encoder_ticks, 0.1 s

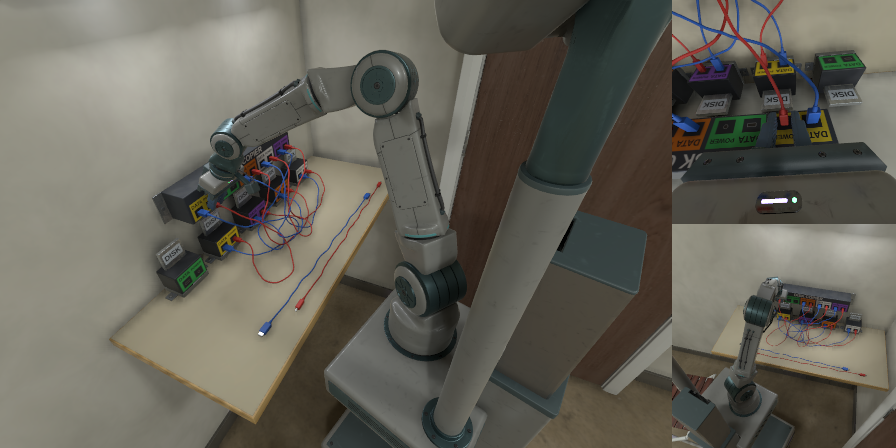R joints 24 20 43 103 -24 34 15, 623 119 202, 49 13 -86, -27 96 0, 20. Torso joints 472. Base. Camera -93 442 676, 52 -58 -62, -77 -64 -4
2320,2273,2541,3220,1778,2429,2221,20,472,0,0,2048

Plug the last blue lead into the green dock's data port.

2325,2265,2546,3224,1785,2431,2216,26,472,0,0,2048
